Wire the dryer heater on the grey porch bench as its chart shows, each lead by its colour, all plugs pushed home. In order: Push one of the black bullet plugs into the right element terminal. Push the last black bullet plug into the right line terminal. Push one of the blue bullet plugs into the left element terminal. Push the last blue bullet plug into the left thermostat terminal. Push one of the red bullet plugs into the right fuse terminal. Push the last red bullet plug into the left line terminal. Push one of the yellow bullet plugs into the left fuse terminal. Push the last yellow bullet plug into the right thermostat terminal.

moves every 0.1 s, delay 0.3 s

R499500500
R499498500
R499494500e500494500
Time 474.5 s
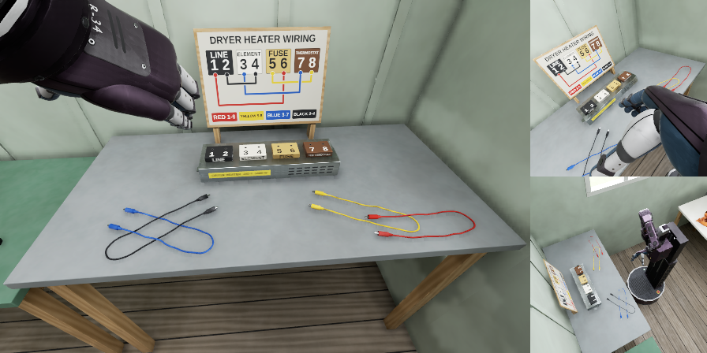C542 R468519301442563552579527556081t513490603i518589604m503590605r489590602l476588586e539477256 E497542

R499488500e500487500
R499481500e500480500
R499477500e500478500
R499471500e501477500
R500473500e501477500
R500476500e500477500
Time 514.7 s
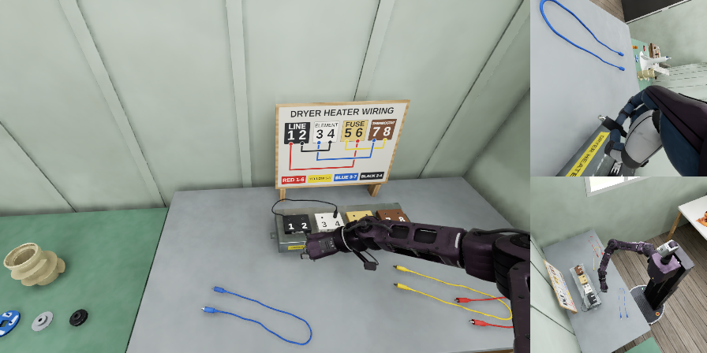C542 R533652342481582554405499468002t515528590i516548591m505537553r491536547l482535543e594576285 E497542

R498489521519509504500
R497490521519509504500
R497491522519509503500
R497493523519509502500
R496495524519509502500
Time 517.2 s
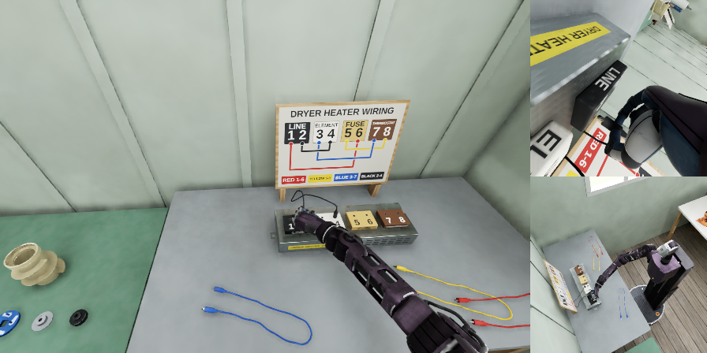C542 R531648373502523597400506501002t515528590i516547592m505537553r491536547l482535543e572612272 E497542

hold
R500503500500500501500t502509497i501491495
R500504500500500502500t502513493i502487491
R500506499500500503500t502515492i502485490
R501506498t503516492
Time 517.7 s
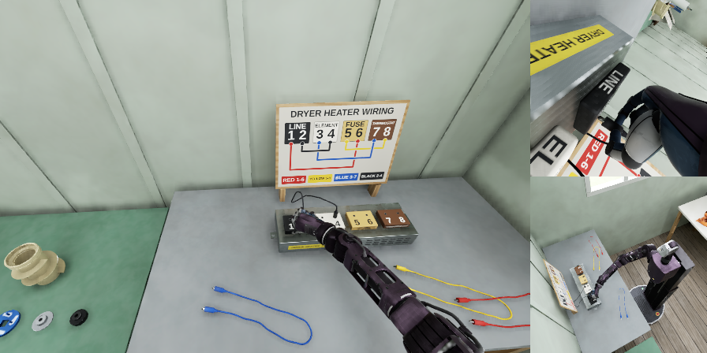C542 R530649373502523597400506501002t515528590i516548592m505537553r491536547l482535543e571613272 E497542

R500506498
R500505499
hold
hold
hold
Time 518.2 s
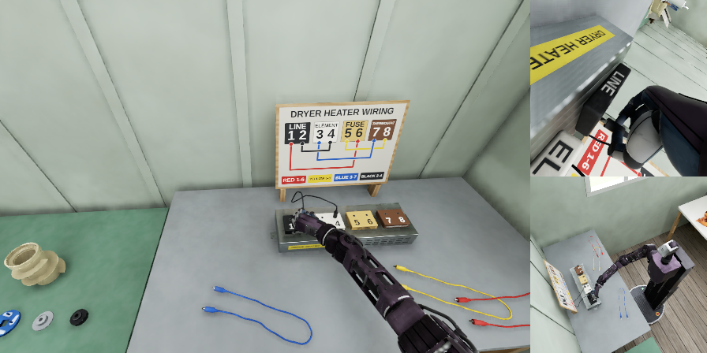C542 R531650373501522598400503500002t512529590i515548592m505537553r491536547l482535543e569614272 E497542

R500502500499500498500
R500499500499500497500
R500496500
R499494499
R499492499
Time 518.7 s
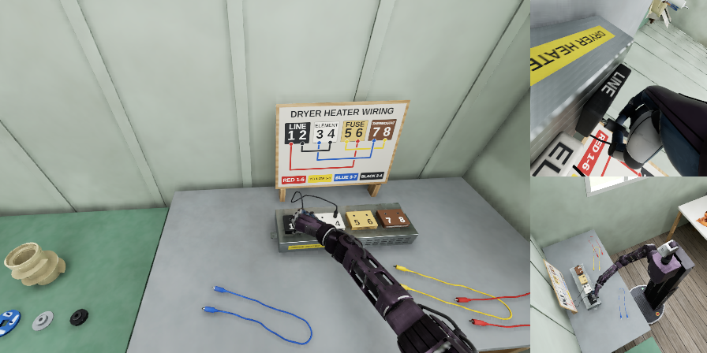C542 R531650373501523597400504500001t512529590i516548592m505537553r491536547l482535543e571613272 E497542

R498493499
R499495499
hold
hold
hold
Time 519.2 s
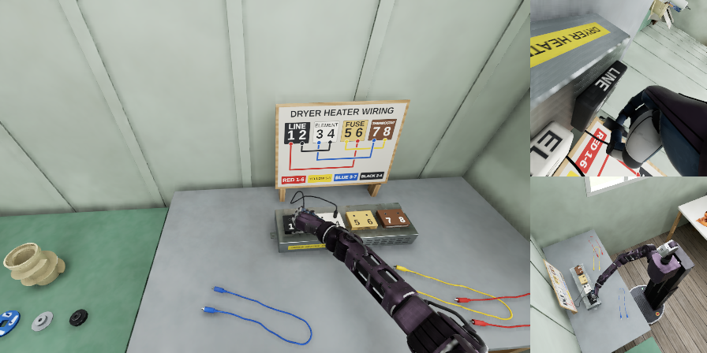C542 R530648373502523597400505500001t514529590i516548592m505537553r491536547l482535543e573611272 E497542

Rt504515492i503484489
hold
R499499500503500501500
R499499500506500504500
R499500500509500506500
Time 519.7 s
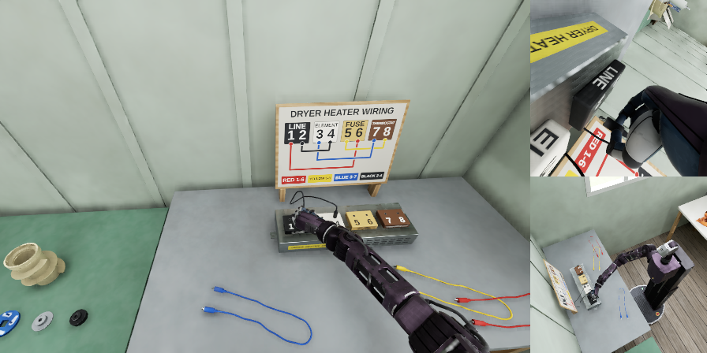C542 R530647373502523597400505500001t514529590i516548592m505537553r491536547l482535543e573611272 E497542

R499500500511501507500
R500500499509501506500
hold
hold
R499499500501500500500
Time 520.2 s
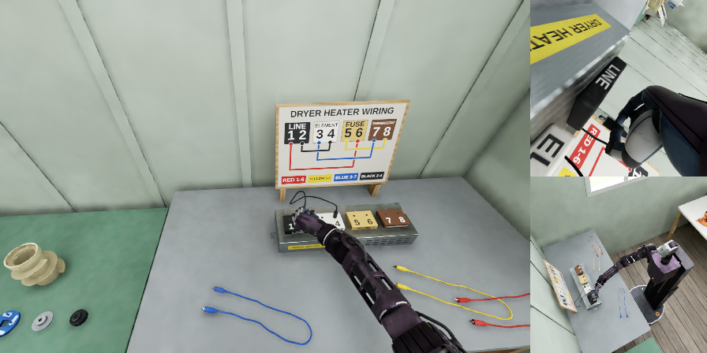C542 R530647373500511599400497501002t515528591i516547592m505537553r491536547l482535543e563618269 E497542

hold
hold
R498501499501500499500
R498503498503500498500
R499505498
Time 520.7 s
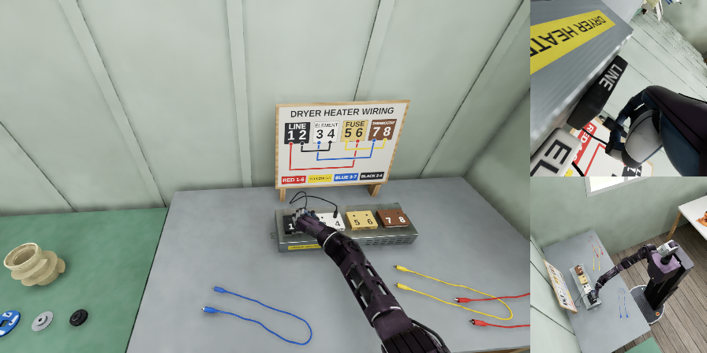C542 R531647373500508600400495501002t515528591i516547592m505537553r491536547l482535543e562618268 E497542

R499504499
R499504500
R499504500
R500504500500500501500
R500505499500500502500
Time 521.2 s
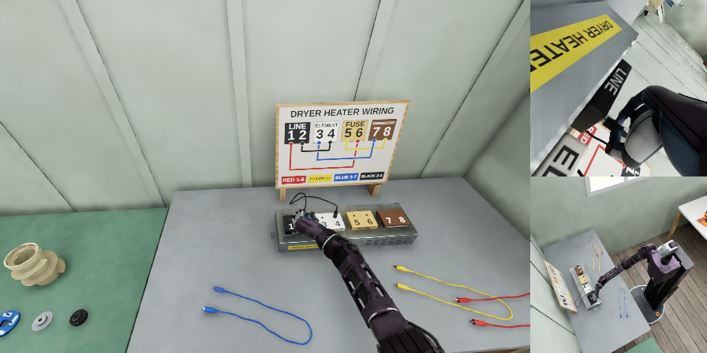C542 R530649373501506600400497501002t515528591i516547592m505537553r491536547l482535543e560619269 E497542

R500506499500500502500
R500507499500500502500
R500507500
hold
hold
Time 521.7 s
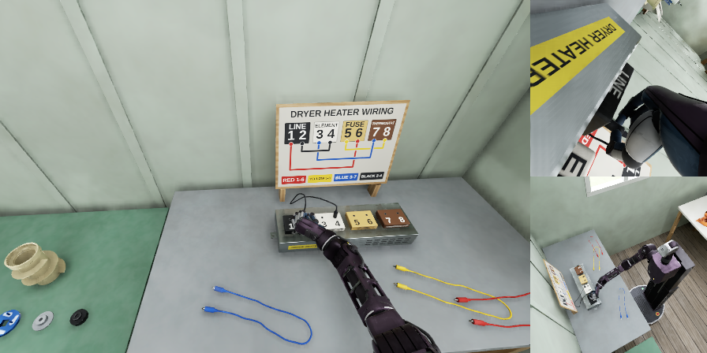C542 R531650374500505600400494500001t514529590i516548592m505537553r491536547l482535543e558618271 E497542

hold
hold
hold
hold
R500504500499500498500t506515492
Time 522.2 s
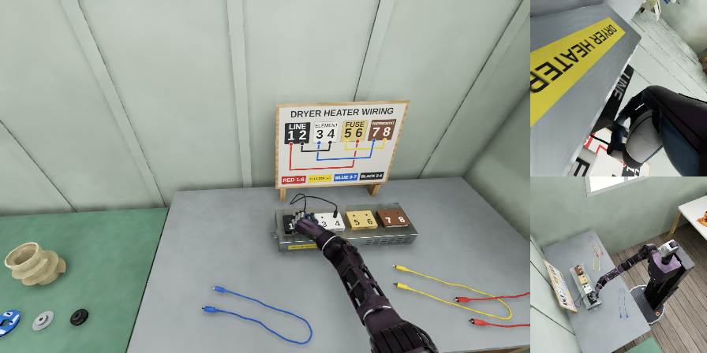C542 R531650374500504600400493500001t513529590i516548592m505537553r491536547l482535543e558618271 E497542

R500502500
R500502499499500498500
R500502499
R500502498
R501502498
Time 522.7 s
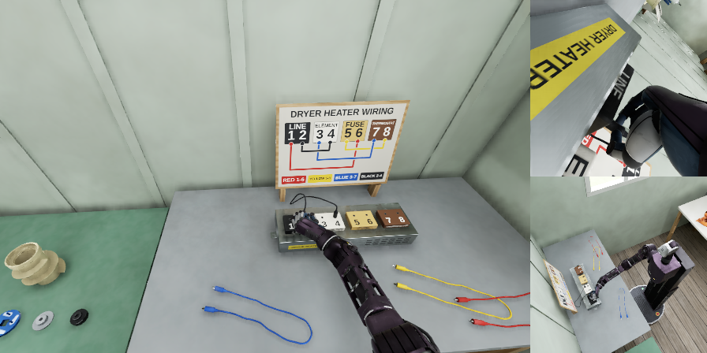C542 R531649373500505600400494500001t514528591i516547592m505537553r491536547l482535543e559619270 E497542

hold
hold
hold
R499502500500501499500
R498501500
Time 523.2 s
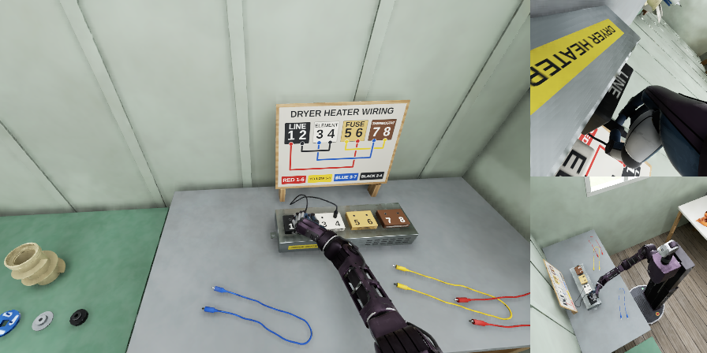C542 R531649373500505600400495500002t515528591i516547592m505537553r491536547l482535543e560619269 E497542

R498500501500500498500
R498500502
R498501503
R497501503
hold
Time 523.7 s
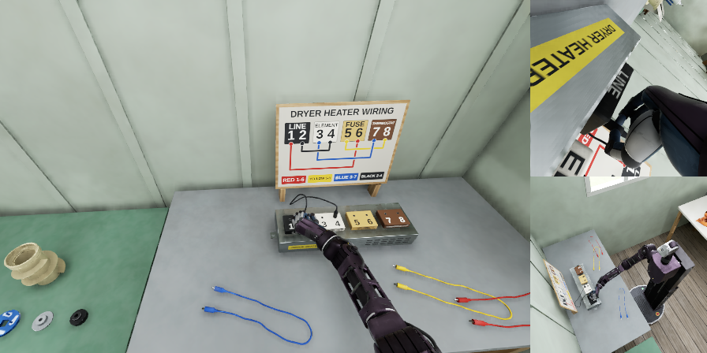C542 R531649373500505600400497501002t516528591i516547592m505537553r491536547l482535543e559619269 E497542

hold
hold
hold
R499499499t503513494i503487491
R500496499499500500500t502511495i502488492
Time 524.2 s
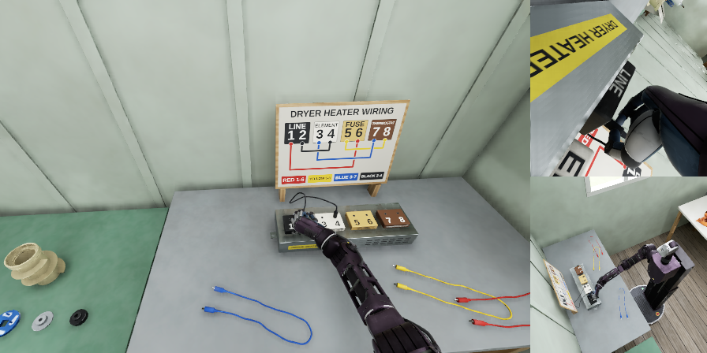C542 R530649374500505600400497500002t516528591i516547592m505537553r491536547l482535543e559618270 E497542

R501493499495500498500t502510496i503489493
R501492497492500496500t501509496i502490493
R500494497494500496500i502491494
Rt501509496
Rt501508497
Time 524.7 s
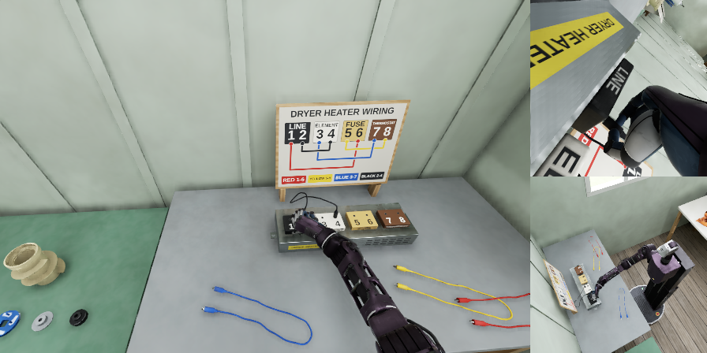C542 R530648374501509600400499501002t517528591i515547592m505537553r491536547l482535543e564617269 E497542

hold
R499499499i502492495
hold
hold
hold
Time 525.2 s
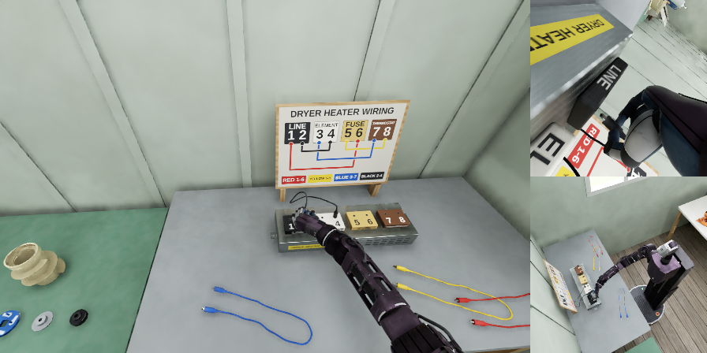C542 R530647373501513599400501501002t516527591i516547592m505537553r491536547l482535543e566616269 E497542

hold
R498501503500500501500
R498503506501500502500
R498504505
R499504501501500501500
